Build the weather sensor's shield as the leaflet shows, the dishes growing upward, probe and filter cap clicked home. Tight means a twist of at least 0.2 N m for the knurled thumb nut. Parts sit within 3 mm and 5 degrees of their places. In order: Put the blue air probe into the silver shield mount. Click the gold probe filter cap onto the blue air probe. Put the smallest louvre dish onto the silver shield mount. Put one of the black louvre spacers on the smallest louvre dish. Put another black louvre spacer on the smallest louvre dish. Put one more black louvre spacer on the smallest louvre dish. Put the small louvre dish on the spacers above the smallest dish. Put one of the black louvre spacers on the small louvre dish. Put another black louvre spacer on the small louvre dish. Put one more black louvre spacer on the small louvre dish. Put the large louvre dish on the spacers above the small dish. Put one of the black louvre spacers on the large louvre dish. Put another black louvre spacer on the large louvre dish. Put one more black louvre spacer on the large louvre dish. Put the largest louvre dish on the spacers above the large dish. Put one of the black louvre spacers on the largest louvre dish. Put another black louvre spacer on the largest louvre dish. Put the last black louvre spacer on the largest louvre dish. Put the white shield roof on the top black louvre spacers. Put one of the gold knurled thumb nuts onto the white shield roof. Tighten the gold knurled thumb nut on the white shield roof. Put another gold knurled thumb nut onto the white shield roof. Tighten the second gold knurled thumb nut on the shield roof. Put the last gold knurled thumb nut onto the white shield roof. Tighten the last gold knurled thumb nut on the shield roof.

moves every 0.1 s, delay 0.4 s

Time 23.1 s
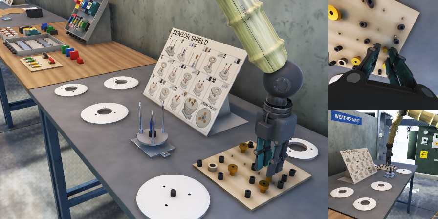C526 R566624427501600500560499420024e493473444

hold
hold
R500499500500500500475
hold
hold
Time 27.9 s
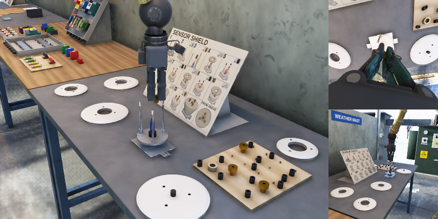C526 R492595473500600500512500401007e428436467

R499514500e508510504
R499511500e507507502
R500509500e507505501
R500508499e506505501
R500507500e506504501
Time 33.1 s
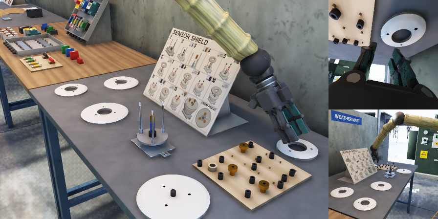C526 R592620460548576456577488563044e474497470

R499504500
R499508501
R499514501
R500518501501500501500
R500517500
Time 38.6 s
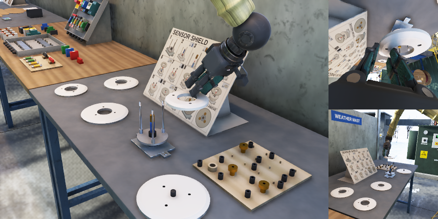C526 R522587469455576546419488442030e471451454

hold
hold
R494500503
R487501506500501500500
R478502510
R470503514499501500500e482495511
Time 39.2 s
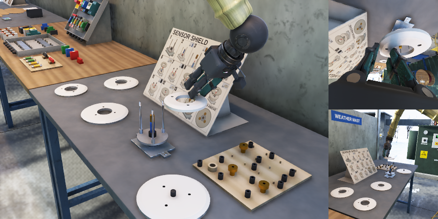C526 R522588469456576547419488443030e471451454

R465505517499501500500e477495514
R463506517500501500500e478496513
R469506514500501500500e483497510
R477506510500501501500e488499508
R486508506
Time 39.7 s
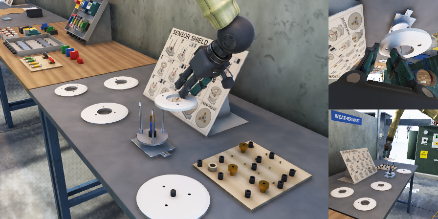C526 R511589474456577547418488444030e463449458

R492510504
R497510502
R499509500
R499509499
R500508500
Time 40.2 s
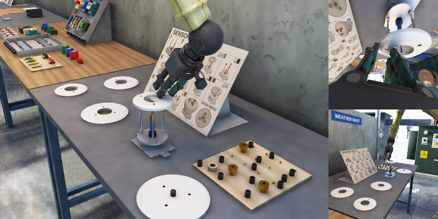C526 R498594480457577548417487446030e458449462

R500507500
R499507500
R499505500500501499500e500505503
R500502500
R499502500500500500500
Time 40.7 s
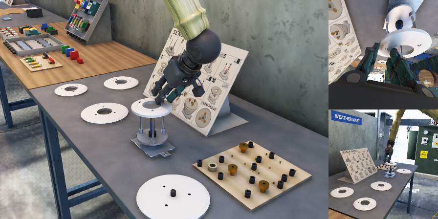C526 R498599481457576548417487446030e460453462

hold
hold
hold
R500506500501500499500
R500513500502500499500
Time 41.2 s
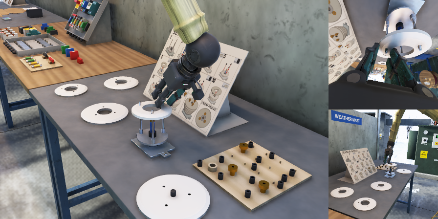C526 R498601481457577548417487446030e460454463

R500518500
R500520500e508517504
R499522500e507519506
R499522501e508518504
R499520500e507516503
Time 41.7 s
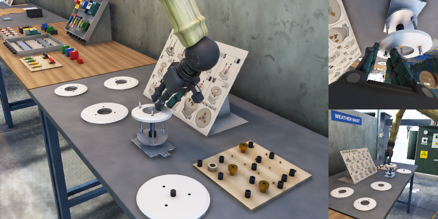C526 R498604481458576549417489446030e464457463

R500518499e506516503
R500514500e505512502
R500509500
R499504500
R499502500
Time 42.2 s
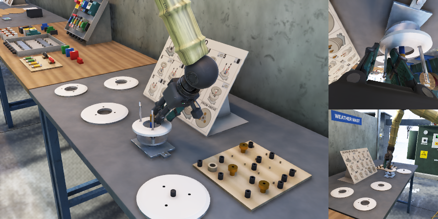C526 R498616481458576549417489446030e467467465

hold
hold
hold
R499500499500500500510
R499500500500500500506
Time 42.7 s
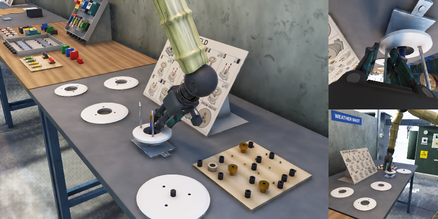C526 R498620481458576549417489446030e469469466

R500500500
hold
R500496500
R499490500
R499479500e491484499
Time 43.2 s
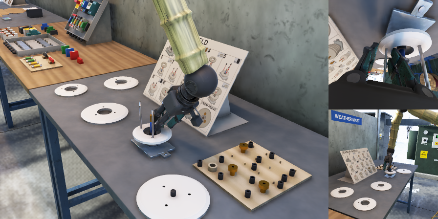C526 R498620481458576549417489446036e469469465

R499466500e486474497
R500456500e483465494
R500452500e481463492
R504457499499500499488e482469493
R511469495497500498500e486479496
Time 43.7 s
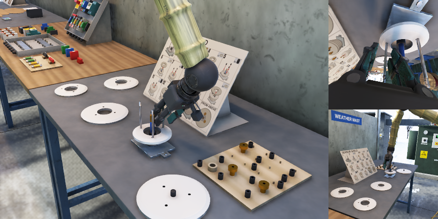C526 R498611481458576550417489446036e465462464

R523485492495500497500e494494500
R537501488493501495500e502509504
R548512484490501493500e506519508
R554518481489502491500e510526510
R557520480488502490500e512530510
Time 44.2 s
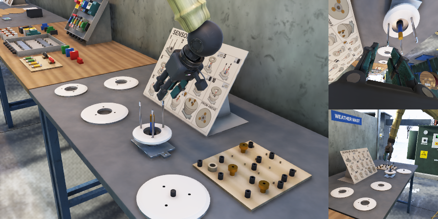C526 R503592478461579546416490447036e457448462

R558521479488502490500e512534510
R558522480488502490500e513537509
R558522480487502490500e513538508
R558522480487502490500e513540507
R558522479488502489500e515543505
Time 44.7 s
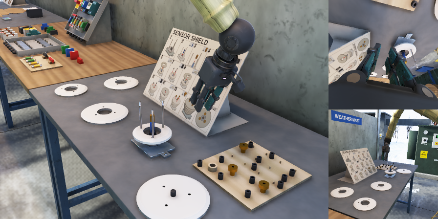C526 R532601469474592530413492451024e463463466

R555523480489502490500e514544503
R550524482490502491500e515544500
R540525486492502492500e513540499
R526523490494501494500
R513518495497500496500
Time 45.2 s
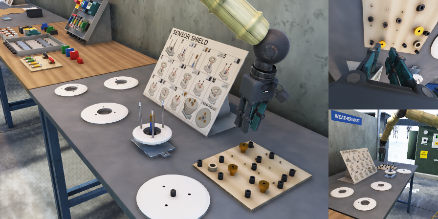C526 R563613458491599509411496455024e472485469

R505510498
R501504499
hold
hold
R499500501
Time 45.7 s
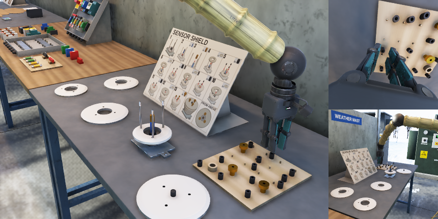C526 R576624454499600500410499456024e477500468

hold
hold
R499504500
R499508501
R499511501
R500512501
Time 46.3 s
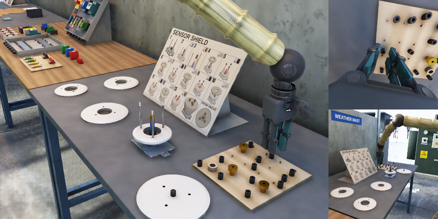C526 R576624454500600500410500456024e477500468

R500509500
R499504500
R499501500500501500500
hold
hold
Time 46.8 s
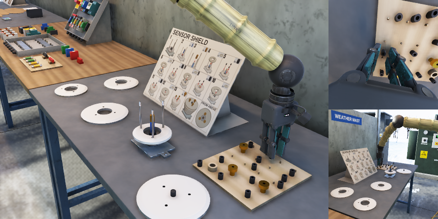C526 R576629454500600500410500456024e478503467

R500499500500500500476
hold
hold
hold
hold
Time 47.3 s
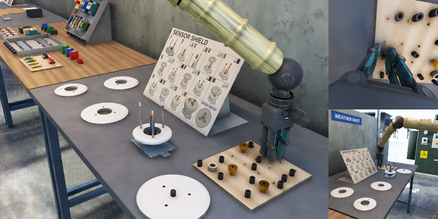C526 R576630454500600500410500457024e478504467

hold
R499494500
R498487501500499499500e496495504
R494479502499497500500
R488474504499494500500
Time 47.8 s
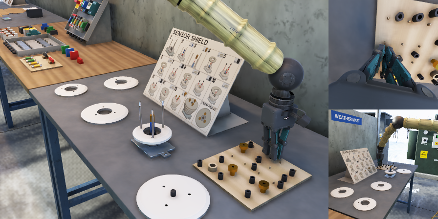C526 R576630454500600500410500457007e478504467

R477472508499487500500
R465473511499480500500e471467515
R457475513499476501500e466467516
R453477515498474501500e464467515
R452479516498473501500e463467513
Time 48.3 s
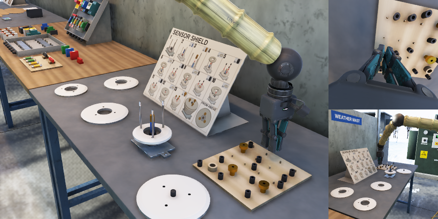C526 R573621455500600500413500451007e472494471

R451480516499472501500e461469512
R451480516499472501500
R451480516498472501500
R451480516498472501500e460470505
R451480516498472502500e466464498
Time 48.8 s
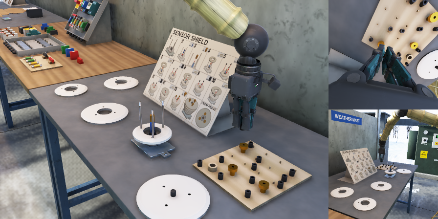C526 R549608463501600498444499417007e452475478

R451480515498472502500e478451484
R452480516499473501500e481450479
R453482515499473501500e482456479
R455485515499474501500e483463482
R464493514499479501500e488476488
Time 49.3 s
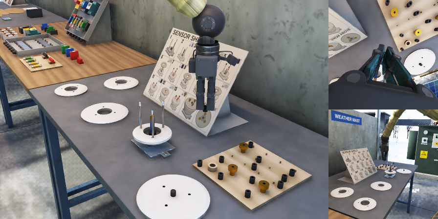C526 R523598471502600496494496400007e433455477

R474502510500485501500e498486491
R485509505500491501500e508494493
R493511503500496501500e512498495
R497509501
R499505501
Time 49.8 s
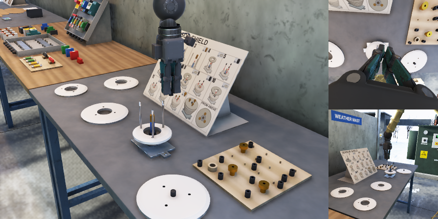C526 R500591478503600495537494407007e426438469

hold
hold
hold
R500501500
R500503500
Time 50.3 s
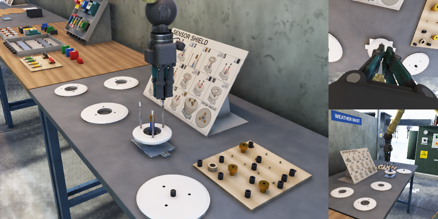C526 R497595479503600495543494410007e429438468

R500504501
R499506501
R499509501
R499513500
R500517500501499500500
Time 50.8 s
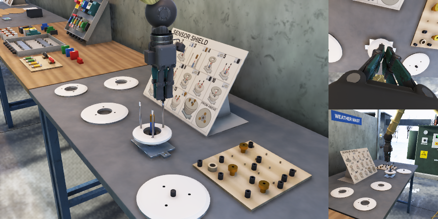C526 R498596479503600495543494410007e430439468

R500520500502499501500
R500524500503500501500
R500527499503500501500
R500527499503500501500
R500523500
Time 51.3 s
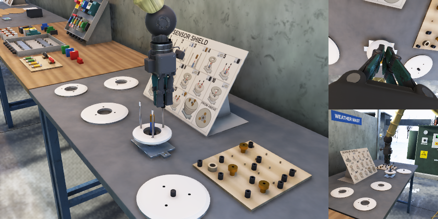C526 R497604479502600496544495410007e436443469

R500516499e512511501
R500509500e506508501
R499505500e504504500
R499503500e502503501
Re500501501
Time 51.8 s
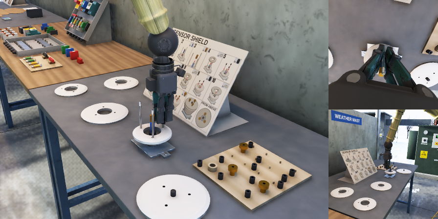C526 R498617479501600500543499410007e449449467

hold
R499500500
hold
R500500500500500500510
hold
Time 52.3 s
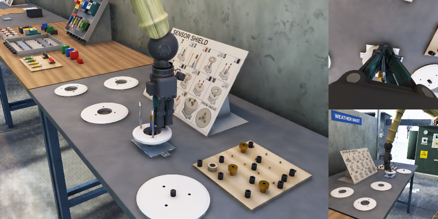C526 R498619479501600500543499410007e450450467

hold
hold
R500499499
R500495499
R499488500
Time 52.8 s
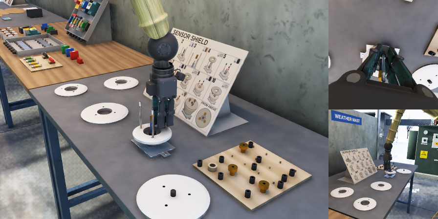C526 R498619479501600500543499410017e450451467

R499476500
R500465500e478477495
R500458500e474474494
R501459499500501500507e475475494
R508469497500503500500e485483494
R516481493500505501500e496493496
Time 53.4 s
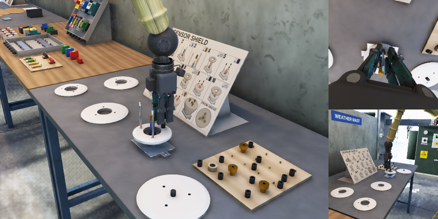C526 R498611479501600500543500410017e445444465

R528495488500508501500e512504498
R539506483500511500500e525513498
R546515479499514500500e534520498
R549518478500516500500e537524498
R550519478500516500500
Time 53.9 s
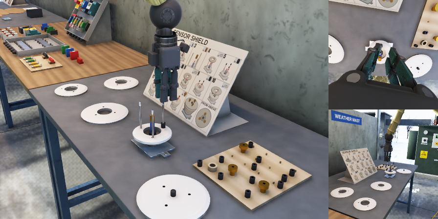C526 R502595477500600500538500408024e440436462

R550519477500515499500
R551519477500515499500
R551519477500516499500e534531494
R551519477500516499500e533534494
R549520478500516499500e532534493
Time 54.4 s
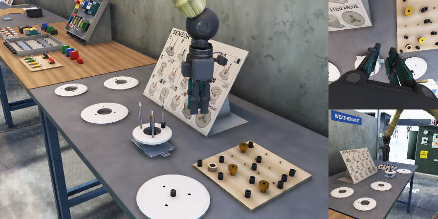C526 R528603466500600500512500401024e460450461

R544521480500514499500e530534492
R537522482501512499500e527533492
R526521488501508499500e520526493
R515518494500505499500
R505512498
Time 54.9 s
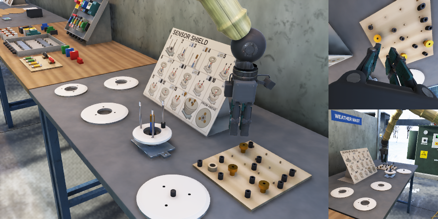C526 R556614454500600499483499402024e478468458

R500506500
hold
hold
hold
hold
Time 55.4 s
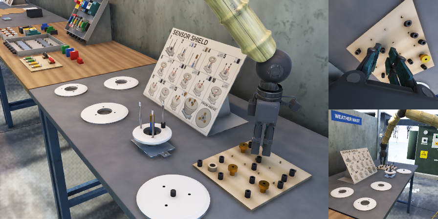C526 R566624449500600500472500404024e484478456

hold
R499504500
R500509500
R500512500
R500511500
R499508500
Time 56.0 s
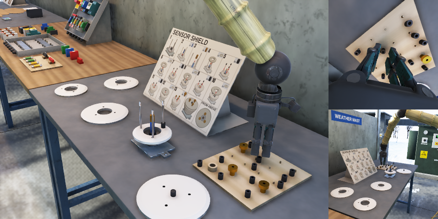C526 R566624449500600500472500404024e484478456

R499505500
hold
hold
R499499500500500500476
hold
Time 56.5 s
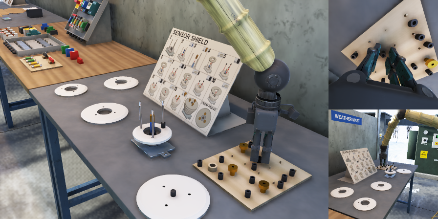C526 R566630449500600500472500404024e486482456

hold
hold
hold
hold
R500494500
